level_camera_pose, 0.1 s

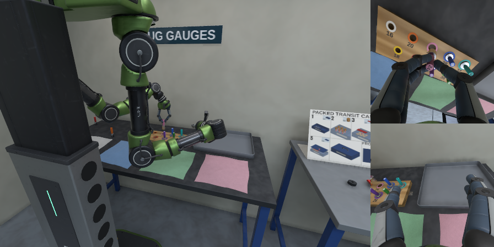R 120 397 926, 19 37 91, 98 0 -20, 126, tips 0 -75 146, 12 74 147, -12 74 147. L -151 450 1160, -5 100 -1, 99 5 10, 3, tips 0 10 145, 12 -9 146, -12 -11 146. Base. Camera 577, 0 38 93, 100 -1 0
R530599481519537591598500480126t500500500i500500500m500500500 L462613540495600499599505510003t500500500i500500500m500500500 B500500500

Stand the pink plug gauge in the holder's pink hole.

L462618540496600499599504510000t500492497i500506498m500510496
